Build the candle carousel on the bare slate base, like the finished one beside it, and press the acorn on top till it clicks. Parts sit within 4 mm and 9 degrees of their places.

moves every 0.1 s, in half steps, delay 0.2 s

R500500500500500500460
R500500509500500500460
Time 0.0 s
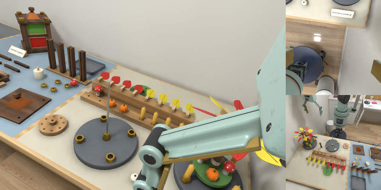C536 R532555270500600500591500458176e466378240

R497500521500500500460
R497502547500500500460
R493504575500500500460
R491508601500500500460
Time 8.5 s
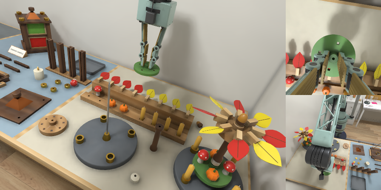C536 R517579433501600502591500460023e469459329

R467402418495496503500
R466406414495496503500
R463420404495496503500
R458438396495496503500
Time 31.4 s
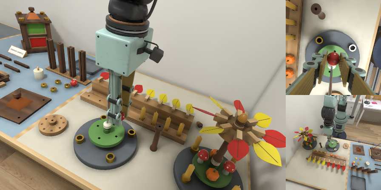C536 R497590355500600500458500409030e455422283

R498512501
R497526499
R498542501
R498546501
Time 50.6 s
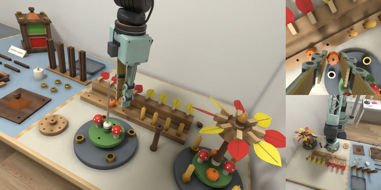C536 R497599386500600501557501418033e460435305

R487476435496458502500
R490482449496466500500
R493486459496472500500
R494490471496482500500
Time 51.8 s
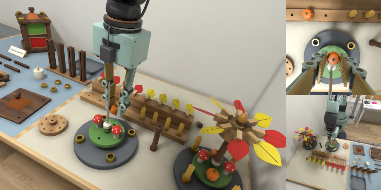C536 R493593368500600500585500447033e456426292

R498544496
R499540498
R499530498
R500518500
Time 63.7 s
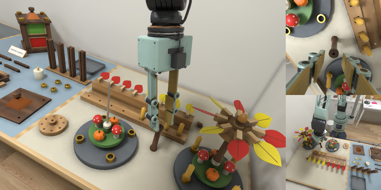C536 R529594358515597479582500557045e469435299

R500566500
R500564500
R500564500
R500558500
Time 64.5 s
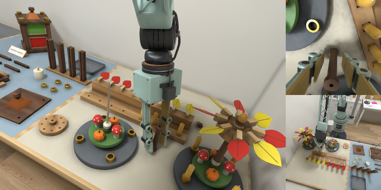C536 R529618358515596478582500557045e476446311

R500504500
hold
hold
hold
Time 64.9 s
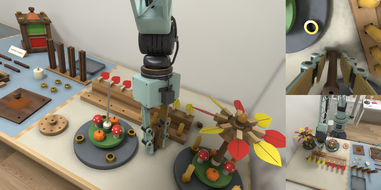C536 R529620358515597479582500558029e477447312

R500498500
R500486500
R500472500
R491444500
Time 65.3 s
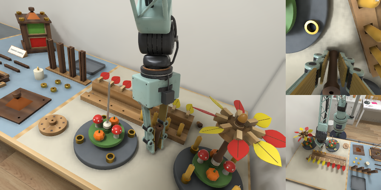C536 R529620358515597479582500558025e476447312

R480422501
R462398501
R450390503
R443384502
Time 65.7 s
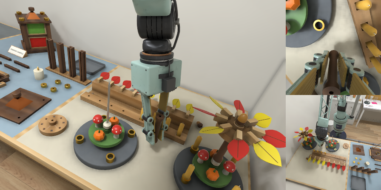C536 R525605358516597480582499558025e470438304

R443382502
R441382503
R441382503
R443386502
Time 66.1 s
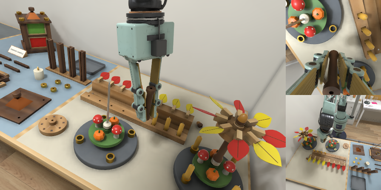C536 R515583359516597480581498558025e460429295

R444394504
R439414504
R434440502
R435474504
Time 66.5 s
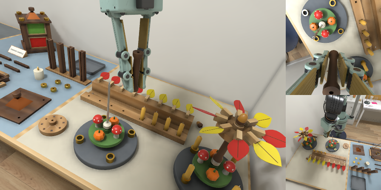C536 R501559359516597480582498558025e447419282

R441500503
R457516504
R474514502
R489508501
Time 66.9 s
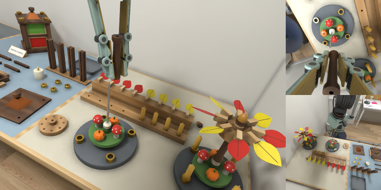C536 R490556360517596479582499558025e441418280

hold
hold
hold
R500510500
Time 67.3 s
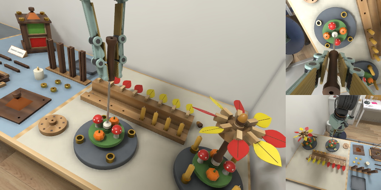C536 R488557360515597479582500558025e441418281

R500520500
R500526500
R500522500
R501518502
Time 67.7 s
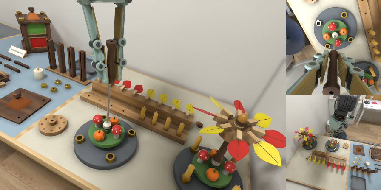C536 R488561360515597479582500558025e442418282

R500514500
R498512501
hold
hold
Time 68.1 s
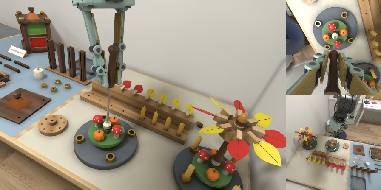C536 R488562360515597479582500558025e442419283

hold
R500492500
R501484502
R501476502
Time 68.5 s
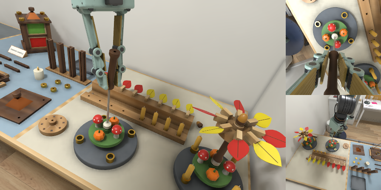C536 R488563360515597479582500558025e442419283

R500474500
R499476498
R500484500
R501494502
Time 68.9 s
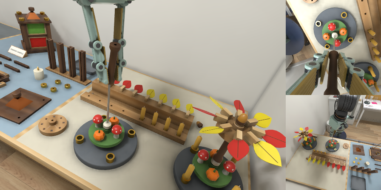C536 R488558360515597479582499558025e441418281

hold
hold
hold
R498502501496500496500
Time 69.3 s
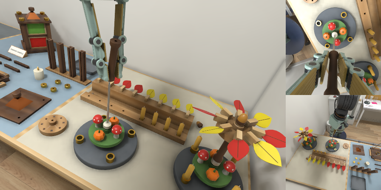C536 R488558360515597479582500558025e441418281

R496504502488500490500
R496506504484500486500
R497508504484500486500
R499510503490500489500
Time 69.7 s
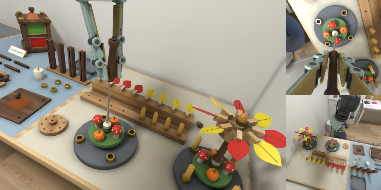C536 R488558360519595475582499558025e440419283

R500516500496500496500
R500518500
R500516500
R500514500
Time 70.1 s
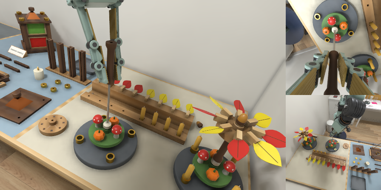C536 R488561361525592469582498558025e439422290

R500512500
R500510500
hold
hold
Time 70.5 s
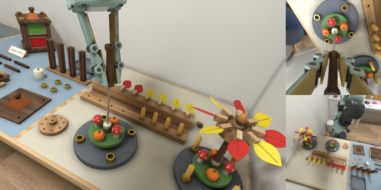C536 R488563361524592469582498558025e440422291

hold
R500506500
R500512500
R500518500
R500522500
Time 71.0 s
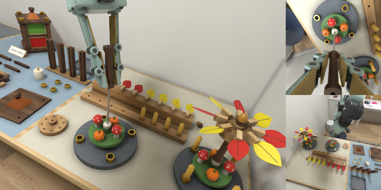C536 R488564361524592469582498558025e440423292

R500522500
R500516500
hold
hold
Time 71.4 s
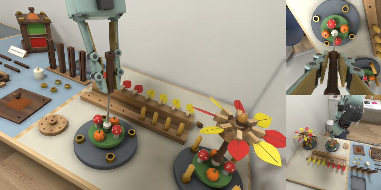C536 R488568360524592469582498558025e440424294

hold
R500512500
R500528500
R501552502
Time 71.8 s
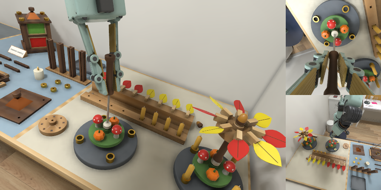C536 R488569360524592469582498558025e441424294

R498570501
R498584501
R500584500
R500574500
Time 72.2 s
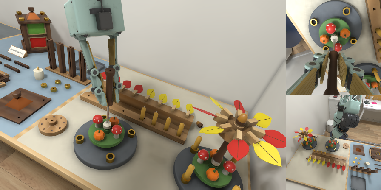C536 R488583361524592468582498557025e442429301

R500562500
R500542500
R500524500
R500510500
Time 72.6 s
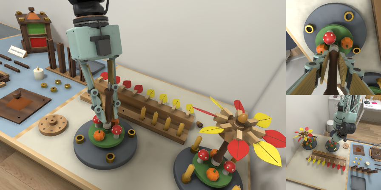C536 R488596361525592468582498558025e444434309

R500504500
hold
hold
hold
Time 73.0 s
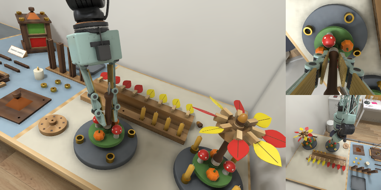C536 R488597361524592469582498558025e445434309

R500500500500500500512
hold
hold
hold
hold
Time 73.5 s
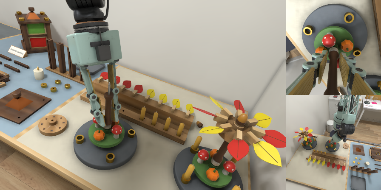C536 R488597361524592469582498558037e445434309

hold
R500494500
R500482500
R495470507
R487464518
R478464531
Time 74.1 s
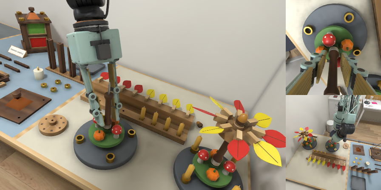C536 R488595361524592469582498558037e444433307

R472466546
R481478555501502502495
R500496558505506506500
R530512563512510510500
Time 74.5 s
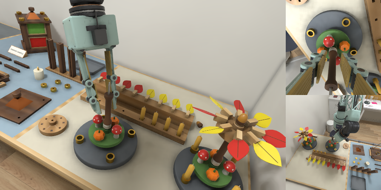C536 R484589366524592469582498558037e441432307

R553524569518514513500
R576532569526518516500
R594534558531520516500
R602532538530518516500
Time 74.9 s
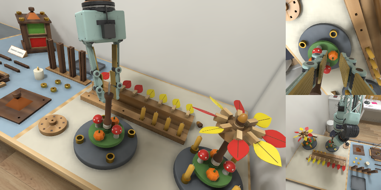C536 R488589379517595473585499552032e447437313

R595528519529516512500
R582524508524514508500
R565518501521512505500
R549514500514508502500
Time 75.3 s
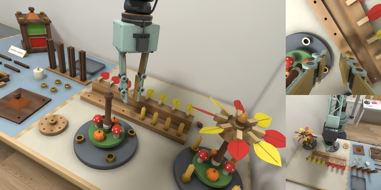C536 R506596388503599489592501540032e463441312

R534508496511504499500
R517504498506502499500
hold
hold
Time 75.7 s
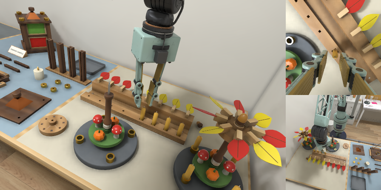C536 R517599388500600499594501535032e471442308

hold
hold
R500512500
R500526500
